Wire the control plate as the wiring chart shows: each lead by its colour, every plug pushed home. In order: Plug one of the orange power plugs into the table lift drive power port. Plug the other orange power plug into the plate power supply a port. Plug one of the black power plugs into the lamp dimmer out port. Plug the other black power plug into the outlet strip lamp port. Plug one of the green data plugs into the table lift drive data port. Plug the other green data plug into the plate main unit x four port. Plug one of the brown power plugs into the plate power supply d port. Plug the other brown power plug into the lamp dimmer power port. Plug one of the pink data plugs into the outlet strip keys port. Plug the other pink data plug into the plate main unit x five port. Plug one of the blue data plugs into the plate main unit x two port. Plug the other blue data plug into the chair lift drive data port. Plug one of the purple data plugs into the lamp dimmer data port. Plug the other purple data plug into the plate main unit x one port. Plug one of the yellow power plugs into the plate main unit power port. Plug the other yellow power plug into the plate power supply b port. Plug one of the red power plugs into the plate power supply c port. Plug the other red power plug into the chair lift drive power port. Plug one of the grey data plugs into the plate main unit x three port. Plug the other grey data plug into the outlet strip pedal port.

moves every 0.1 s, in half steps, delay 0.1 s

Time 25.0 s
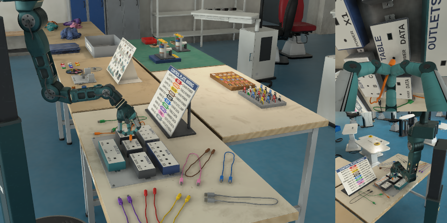C522 R458711692514599508407511536000t500491636i505503635m492504636e368658698

R499522506489500524500t500513491i487493488m517490486
R495526507489500524500t500514491i487492488
hold
R488526502497500510500
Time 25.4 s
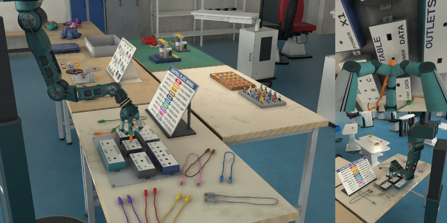C522 R459712693503600501406502535000t500491635i505503635m492504635e375656699

hold
hold
R488518502502500500500
R488510502505500493500t500512493i489493490m516491489
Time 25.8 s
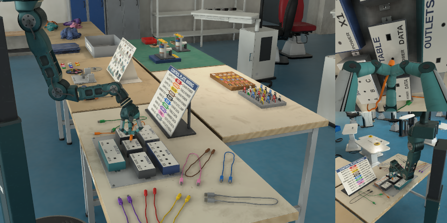C522 R459712693502600501406502535000t500491635i505503635m492504635e376656699

R490502499507500489500i489494490m515491489
R492496499507498489500t500511493i490494490m514492489
R496488499506498487500t500511493i490494491m514492490
R498484498506500487500t500510494i492496492m512493491
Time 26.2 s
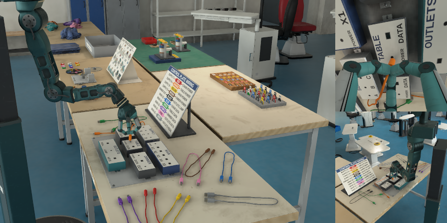C522 R458711693510599506406507534000t500491636i505503635m492504636e370657698

R500494498505500491500t500507496i496498496m508495495
R500506500t500506497i497498497m507496496
R500510500
hold
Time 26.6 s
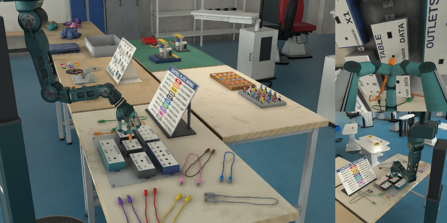C522 R458710693515599508407511534000t500491637i505503636m492505637e367658698

hold
hold
R500502498t500507495i495497495m509495493
R500506498t500508495
R500508500i494497495
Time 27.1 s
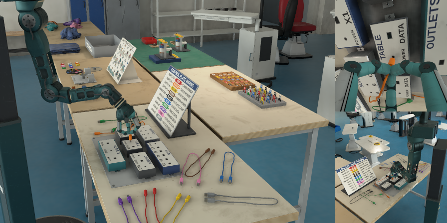C522 R458711693515599508407511534000t500491637i506503636m492505637e367658698

R500508500
R500508500t500508494i494496494m510494492
R498512500498500502500t500510494i492495493m512493491
R498514502495500509500t500511492i490494491m514492489
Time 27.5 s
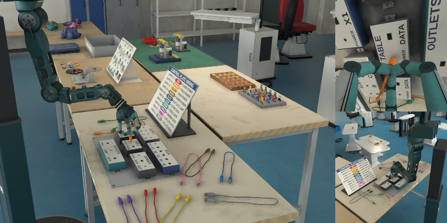C522 R458711692515598508407512534000t500491637i506503636m492505637e367658698

R501516504490500517500t500512492i489494490m515491488
R501518506489500524500t500513490i488493488m516491486
R499520506489500524500t500514490i486492487m518490485
R495518505494500517500
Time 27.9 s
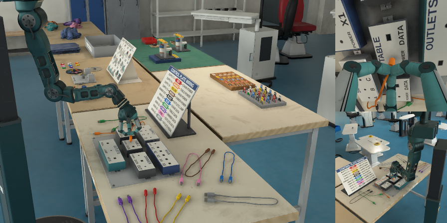C522 R458712692507600502406506534000t500491636i505503635m492504636e372657699

hold
hold
R490520501t500515490i485491485m519489484
R488524502t500516488i484491483m520488482
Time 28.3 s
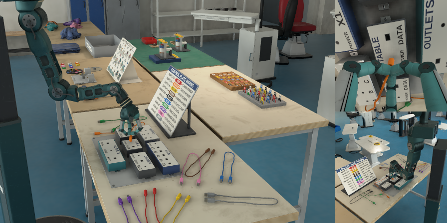C522 R459712693501600500406501534000t500491636i505503635m492504636e376656699

R486526502501500506500m521488482
R486528504i484491483
R488530503
R492528501
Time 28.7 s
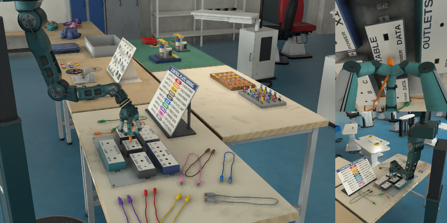C522 R457713693500600500406500534000t500491635i504503635m492504635e375656699

R492526501t500516489
hold
hold
R491530505499500506500
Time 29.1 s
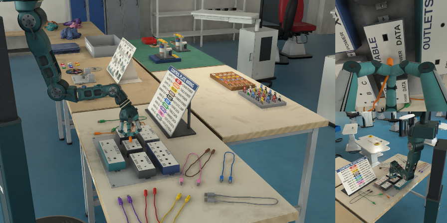C522 R458714693501600500406501534000t500491635i504503635m492504635e375656699

R491532505499500508500
R491534505
hold
hold
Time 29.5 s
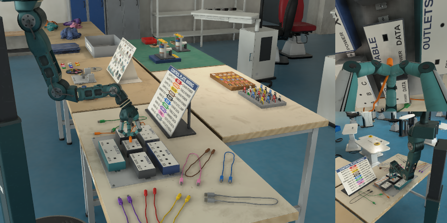C522 R458714693500600499406500534000t500491635i504503634m492504635e376656699

R494516503501500504500i484491484m520488483
R498502500500500500500t500509494i491495490m514492489
R500500500t500497499i504502498m500500497
R500500500t500488501i513508501m490506501
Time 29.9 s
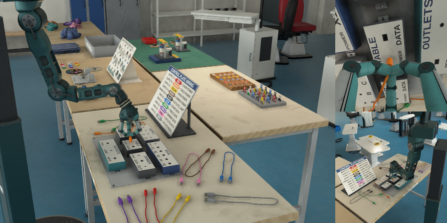C522 R458714693500600499406501534000t500491635i504502635m492504635e375656699

R500498500t500486501i514508502m488507501
R500490500t500487502m487507502
R500470500t500495501m494503501
R500448500t500500501m499501500
